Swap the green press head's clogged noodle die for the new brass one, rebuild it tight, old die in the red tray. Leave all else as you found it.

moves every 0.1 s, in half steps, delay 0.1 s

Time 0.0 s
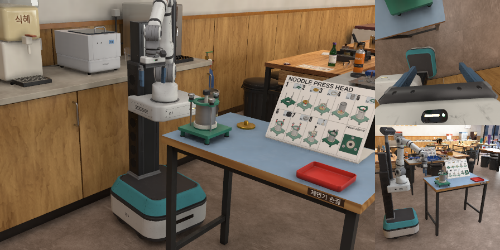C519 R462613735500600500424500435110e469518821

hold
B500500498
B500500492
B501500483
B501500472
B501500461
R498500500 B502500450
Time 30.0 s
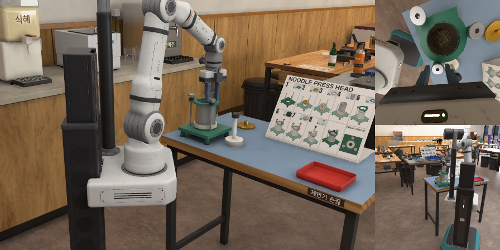C519 R526617686500600500587500549038e475519618

R500500500500626500500
R500500500500624500500
R500500500500624500500
R500500500500624500500
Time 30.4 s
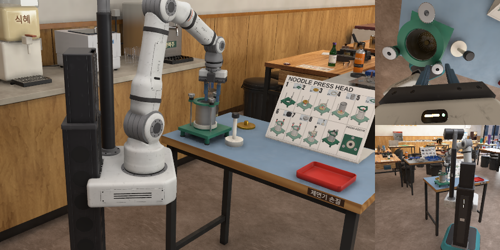C519 R526617686500600500592500462038e475519618

R500498500500626500500
R500498500500626500500
R500500500500624500500
R500500500500624500500
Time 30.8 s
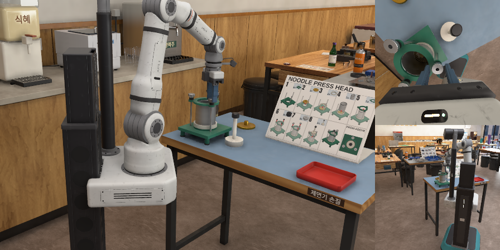C519 R526617686500600500528500404038e475519618

R500500500500624500500
R500500500500626500500
R500500500500626500500
R500500500500624500500
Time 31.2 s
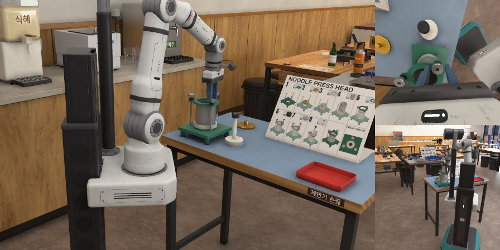C519 R526617686500600500442500419038e475519618

R500500500500624500500
R500500500500624500500
R500500500500624500500
R500500500500618500462
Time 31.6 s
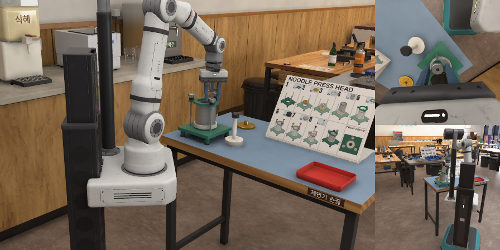C519 R526617686500600500400500494038e475519618

R500498500498582499500
R500498500498540499500
R499500502500512500500
R500500500
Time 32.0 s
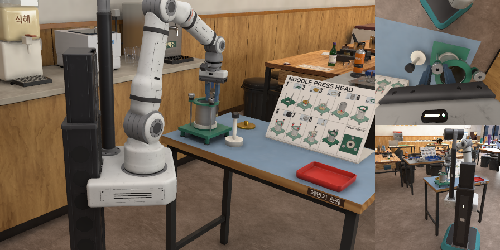C519 R526617686500600500409500542029e475519618

hold
hold
R500500500500450500500
R500500500500400500500
R500500500502378501500
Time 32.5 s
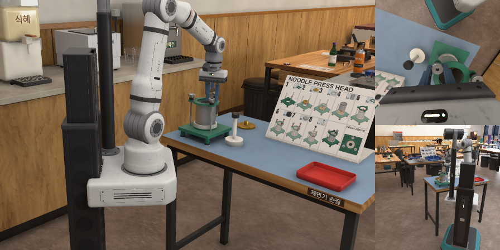C519 R526617686500600500402500521028e475519618

R500500500502376501500
R500500500500376500500
R500500500500376500500
R500500500500374500500
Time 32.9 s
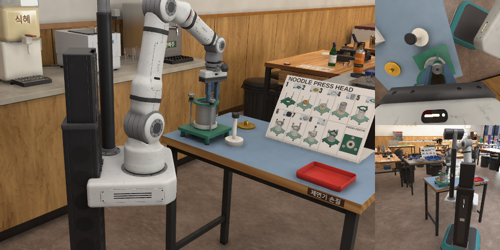C519 R526617686500600500422500437028e475519618

R500500500500374500500
R500500500500374500500
R500500500500376500500
R500500500499376502500
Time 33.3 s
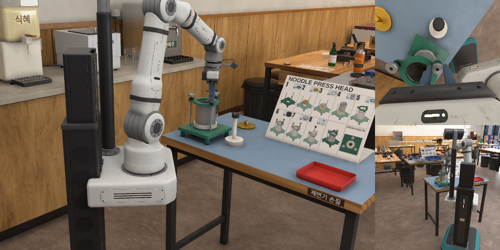C519 R526617686500600500501500400028e475519618

R500500500499376502500
R500500500500374500500
R500500500502374501500
R500500500502374501500
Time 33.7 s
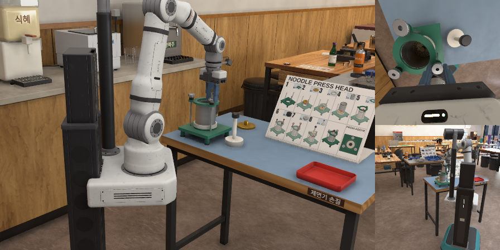C519 R526617686500600500579500438028e475519618

R500500500500376500500
R500500500500376500500
R500500500500376500500
R500500500500374500500
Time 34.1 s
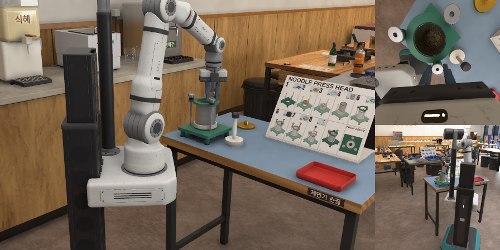C519 R526617686500600500597500522028e475519618

R500500500500374500500
R500500500500374500500
R500500500499376502500
R500500500499376502500
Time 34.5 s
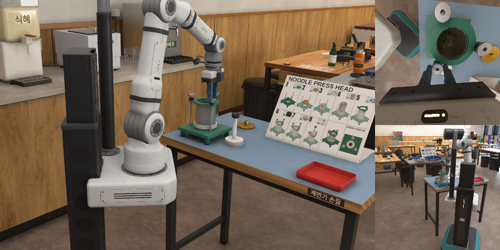C519 R526617686501600500533500594028e475519618

R500500500500376500500
R500500500500374500500
R500500500500382500510
R500500500500418500500
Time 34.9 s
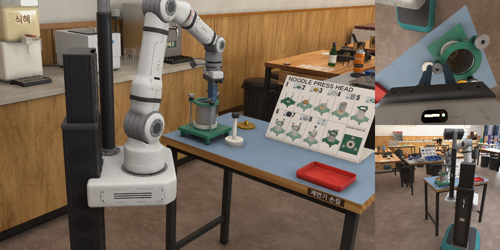C519 R526617686501600500457500590028e475519618

R500500500500468500500
R500500500500536500500
R500500500500592500500
R500500500500620500500
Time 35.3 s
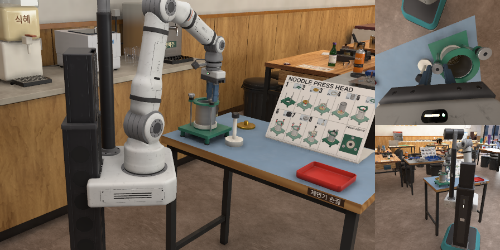C519 R526617686500600500462500592036e475519618

R500500500500626500500
R500500500500626500500
R500498500500624500500
R500498500500624500500
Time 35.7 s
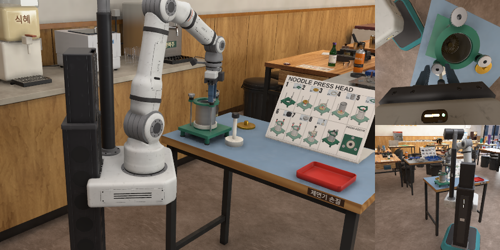C519 R526617686500600500539500592038e475519618

R500500500500624500500
R500500500500626500500
R498500499499626502500
R498500499499624502500
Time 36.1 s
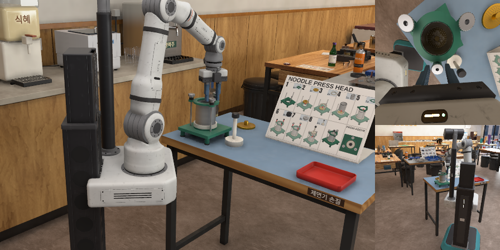C519 R526617686500600500596500527038e475519618

R500500500498624499500
R502500501498624499500
R499500502500626500500
R500500500500626500500
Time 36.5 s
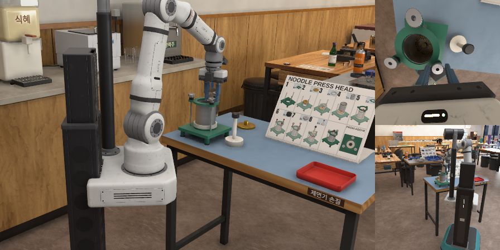C519 R526617686500600500582500442038e475519618

R500498500500624500500
R500498500500624500500
R500500500500624500500
R500500500500626500500
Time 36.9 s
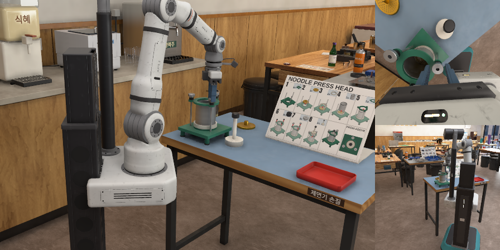C519 R526616686500600500506500400038e475519618

R500500500500626500500
R500500500500624500500
R500500500498624499500
R500500500498624499500
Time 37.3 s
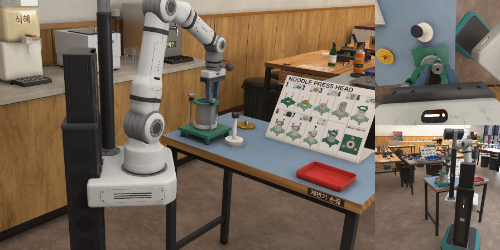C519 R526617686500600500426500433038e475519618

R500500500500624500500
R500500500500626500500
R500500500500618500462
R500500500500580500500
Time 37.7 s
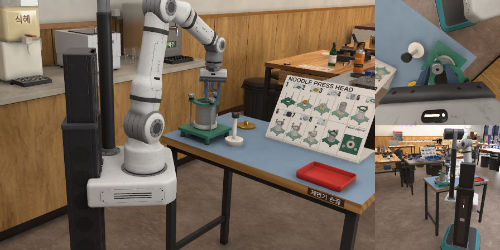C519 R526617686500600500403500526038e475519618

R498498499500540500500
hold
hold
R498498499500500500500
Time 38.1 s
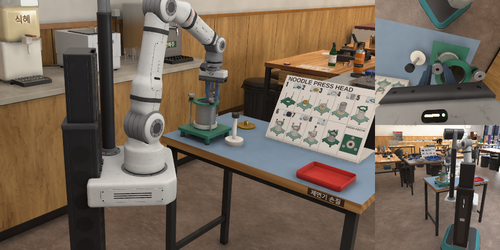C519 R526617686500600500410500543029e475519618

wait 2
R498498499500450500500
R498498499500400500500
R498498499500376500500
R498498499500374500500
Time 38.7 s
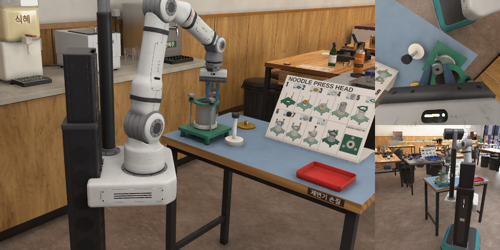C519 R526617686500600500400500500029e475519618

R500498500500372500500
R500498500500374500500
R500498500502374501500
R500498500502374501500
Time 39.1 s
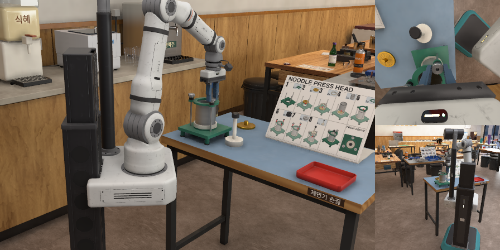C519 R525617686500600500438500422029e475519618

R500498500502376501500
R500498500500376500500
R500498500502374501500
R500498500502374501500
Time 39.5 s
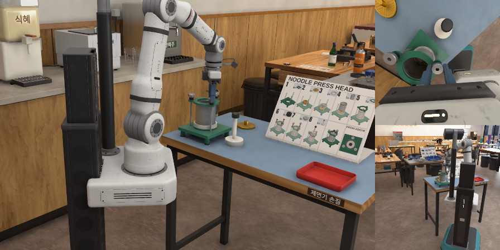C519 R525617686500600500523500403029e475519618

R500498500502376501500
R500498500502376501500
R500498500502374501500
R499498502502374501500
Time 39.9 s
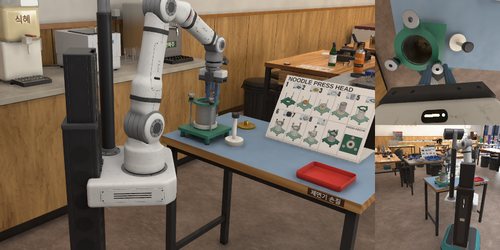C519 R526616686500600499590500457029e475519618

R499498502502376501500
R499498502502376501500
R499498502502376501500
R499498502502374501500
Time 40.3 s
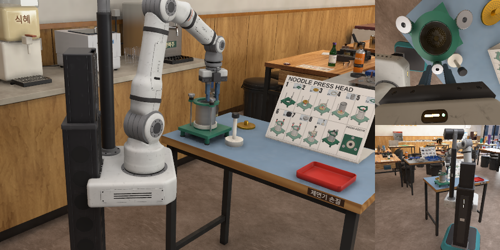C519 R526616686500600500590500544029e475519618

R499498502500374500500
R499498502500376500500
R499498502500376500500
R499498502499374502500
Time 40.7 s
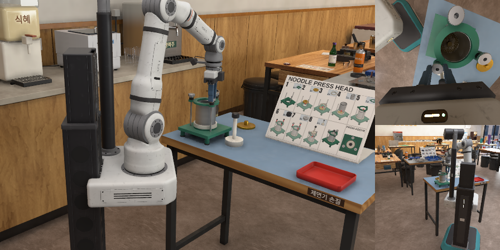C519 R526616686501600500522500597029e475519618

R497498500500374503500
R497498500502382501510
R497498500500420500500
R498498499500468500500
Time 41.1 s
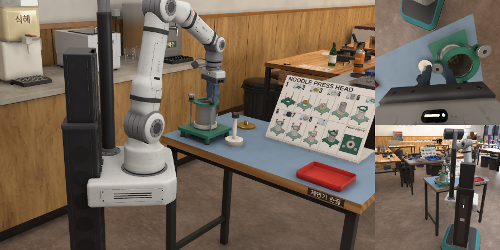C519 R525616686500600500441500581036e475519618

R500500500500536500500
R501500498500592500500
R500500500500620500500
R502500501500626500500
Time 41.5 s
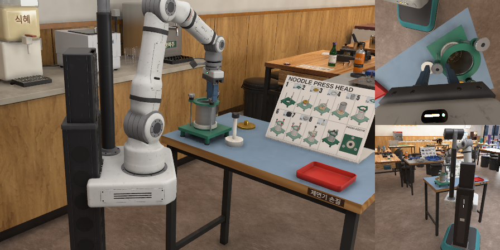C519 R525616686500600500472500596039e475519618

R500500500500626500500
R500500500500624500500
R500500500500624500500
R500500500500624500500
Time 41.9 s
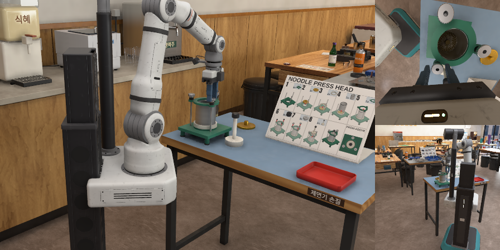C519 R525616686500600500558500582039e475519618

R500500500500624500500
R498500499499624502500
R500500500499626502500
R500500500498618499461
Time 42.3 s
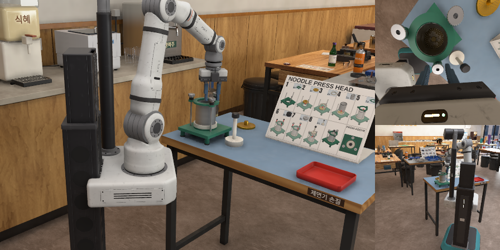C519 R525616686500600500600500495039e475519618

R500498500498580499500
R500498500500532500500
R500500500502464501500
R500500500502408501500
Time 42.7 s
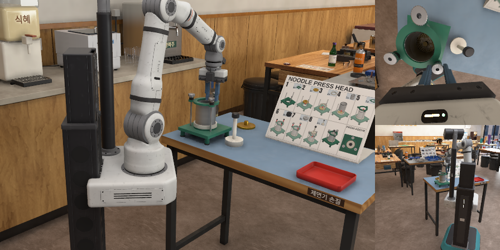C519 R526616686500600500593500462029e475519618

R500500500500380500500
R500500500500376500500
R500500500500376500500
R500500500500374500500
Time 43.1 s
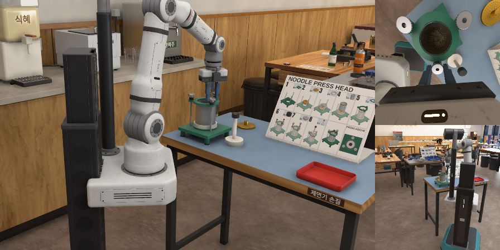C519 R526616686500600500590500544029e475519618

R500500500499374502500
R500500500499376502500
R500500500500376500500
R500500500500376500500
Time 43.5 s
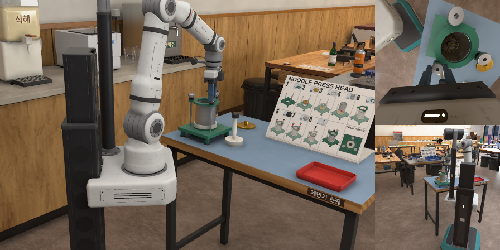C519 R526616686501600500522500598029e475519618

R500496500499374502500
R500492500499382502500
R500492500502424501500
hold
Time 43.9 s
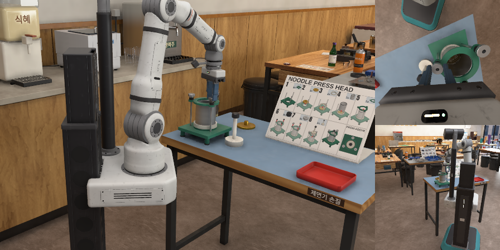C519 R526615686500600500441500581029e475519618

hold
hold
hold
R500492500
R500484500500504500500
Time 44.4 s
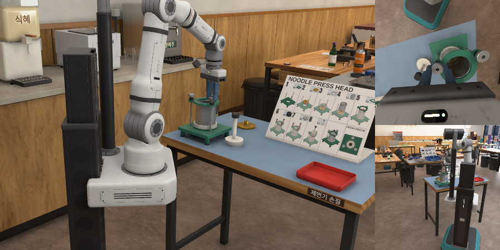C519 R526615686500600500438500578029e475519618

R503478492500528500500
R509478481500556500500
R512488474498584499500
R513500468498600499500
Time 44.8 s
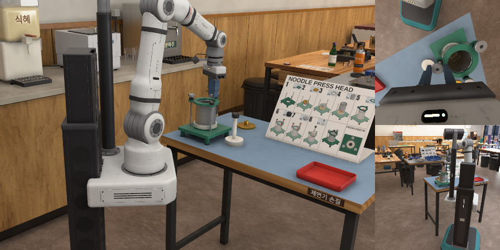C519 R527611683500600501461499592029e473518615

R513512468498606499500
R515522466500608500500
R516544467500608500500
R516564467500608500500
